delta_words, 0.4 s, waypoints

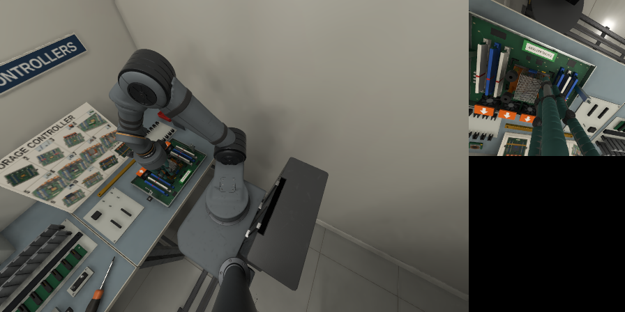R -320 684 306, 1 100 -1, 58 -1 -82, 20. Base. Camera 750, 0 86 51, 100 0 0

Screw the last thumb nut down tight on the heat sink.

R up 1 cw 16 close 8 B500500500
